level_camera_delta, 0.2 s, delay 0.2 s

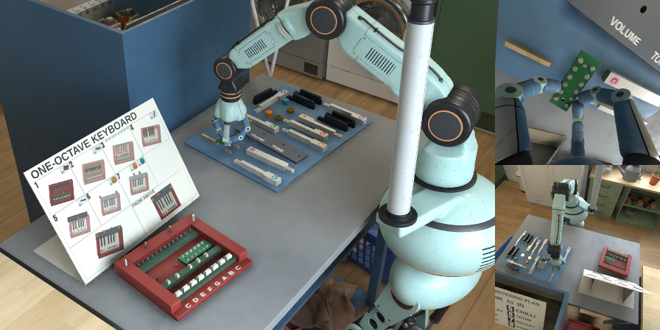R -38 1087 1622, 0 100 0, 74 0 -68, 21, tips 0 -35 135, 4 7 132, -11 7 130. Base. Camera 1140, 1 59 81, 100 -1 0

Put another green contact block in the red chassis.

R493476434497545498485t500509496i498493496m500498500 B500500500
